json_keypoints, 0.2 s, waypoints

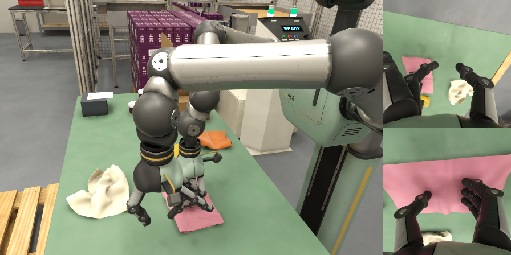R 526 86 19, 0 1 -100, -8 100 1, 60, tips 0 -42 145, 23 37 147, 0 36 147, -23 37 147. L 641 274 149, -1 0 -100, 100 8 -1, 34, tips 0 27 145, 23 -103 129, 0 -25 146, -23 -103 129. Base. Camera 708 689 587, -26 -84 -48, -96 27 4
{"right": {"points": [525.5, 85.1, 138.8, 528.6, 46.2, 18.4, 522.5, 126.3, 19.2], "thumb": [0.0, -41.5, 145.2], "index": [23.0, 37.0, 146.7], "middle": [0.0, 36.5, 146.7], "ring": [-23.0, 37.3, 146.8]}, "left": {"points": [642.3, 273.8, 269.4, 668.5, 276.0, 149.2, 614.4, 271.9, 149.6], "thumb": [0.0, 26.7, 144.8], "index": [23.0, -102.8, 129.1], "middle": [0.0, -25.3, 146.4], "ring": [-23.0, -102.7, 129.1]}, "base": [0.0, 0.0, 0.000]}

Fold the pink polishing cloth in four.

{"right": {"points": [525.3, 85.0, 136.3, 528.0, 50.8, 15.9, 522.5, 121.8, 16.7], "thumb": [0.0, -36.5, 145.2], "index": [23.0, 32.0, 146.7], "middle": [0.0, 31.5, 146.7], "ring": [-23.0, 32.2, 146.8]}, "left": {"points": [642.6, 273.9, 269.3, 668.9, 276.1, 149.1, 614.6, 272.0, 149.5], "thumb": [0.0, 26.6, 144.9], "index": [23.0, -102.7, 129.1], "middle": [0.0, -25.7, 146.5], "ring": [-23.0, -102.2, 129.2]}, "base": [0.1, 0.0, 0.000]}
